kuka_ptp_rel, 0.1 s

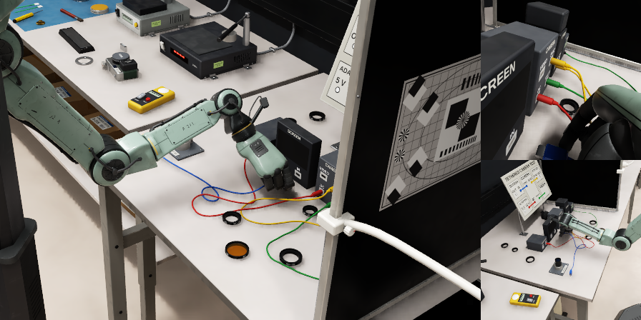R joints 47 28 78 -38 -87 95, 437 -567 20, 23 -27 -93, -76 -65 1, 8, tips 23 36 129, 24 72 131, 8 54 75, -14 52 67. Torso joints 715. Base. Camera -1091 -648 1098, 83 10 -55, 15 -99 5

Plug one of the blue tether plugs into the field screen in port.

PTP_REL {A1 -0.05, A2 0.68, A3 -1.05, A4 -0.02, A5 0.25, A6 0.26}
GRIP(0.0)
